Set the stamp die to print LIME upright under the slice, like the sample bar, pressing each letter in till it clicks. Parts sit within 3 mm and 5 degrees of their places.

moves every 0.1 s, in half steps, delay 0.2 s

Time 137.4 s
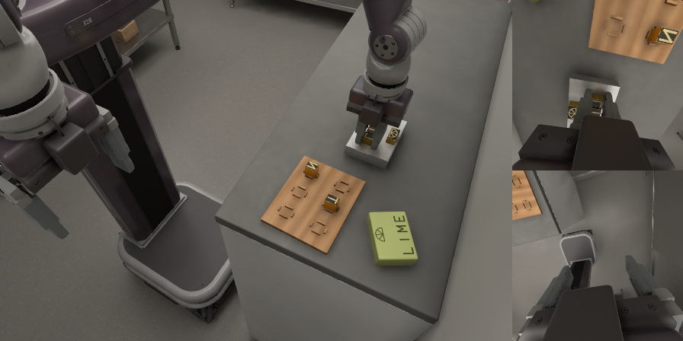C552 R446587307500600500448500415094e430465327 L546636367500600501414500552021e514522393

L501492502
L501490502
hold
hold
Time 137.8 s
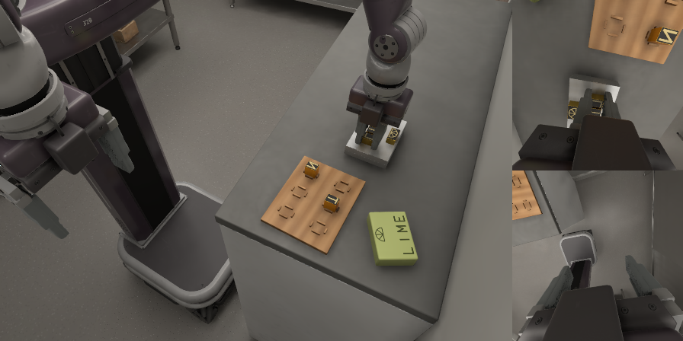C552 R446587307500600500448500415094e430465328 L546636367500600501414500552021e514522393

L498496501498500501510
L498500501
hold
L498496501
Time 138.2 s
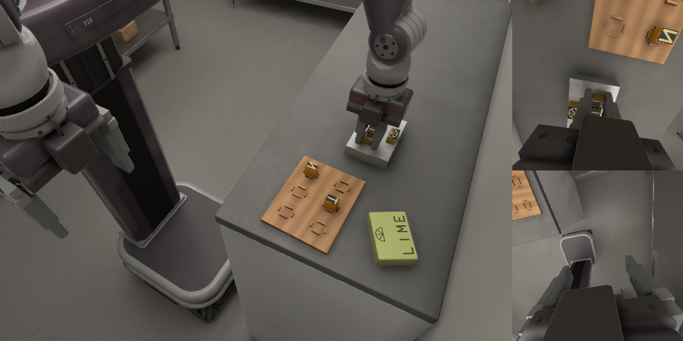C552 R446587307500600500448500415094e430465328 L546636367500600501414500552031e514522393

L498476501
L497454503500500500523
L493436510
L487432520500500500526
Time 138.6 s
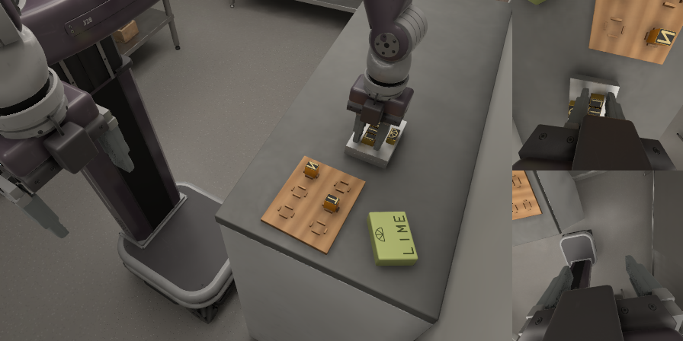C552 R446587307499600500448500415094e430465327 L546633367500600500414500552045e514518393

L478440531
L472454541
L474470539
L480482531
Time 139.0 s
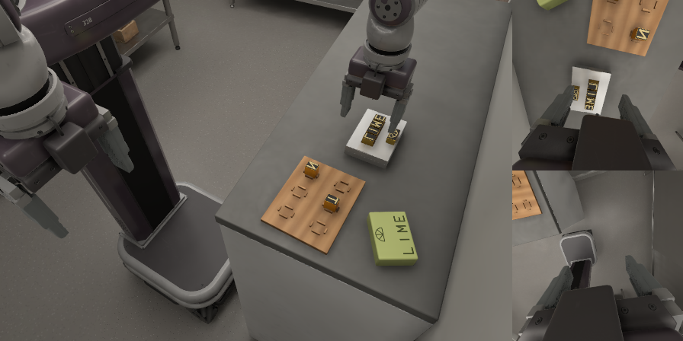C552 R446587307500600500448500415094e430465327 L543620372501600500414500552080e511504397

L488492518
L494496508
hold
hold
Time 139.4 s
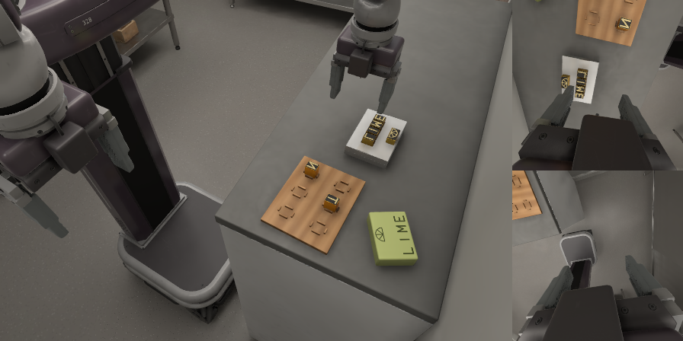C552 R446587308500600500448500415094e430465327 L539617377500600500414500552080e510500399

hold
hold
hold
hold
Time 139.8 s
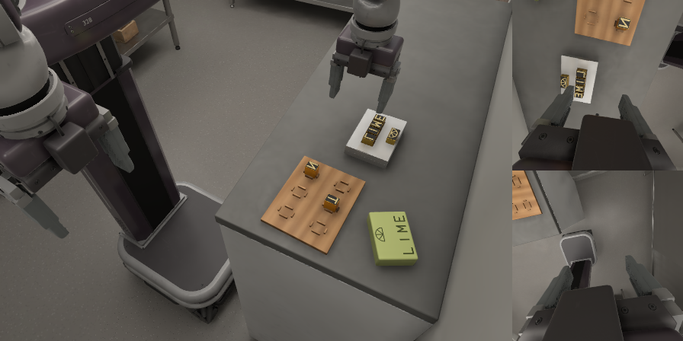C552 R446587307500600500448500415094e430465327 L539617377500600500414500552080e510500399

hold
hold
hold
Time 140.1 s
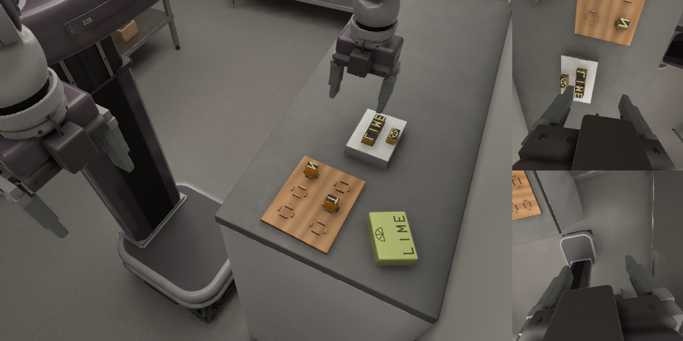C552 R446587307500600500448500415094e430465327 L539617377500600500414500552080e510500399

hold
hold
hold
hold
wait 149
done
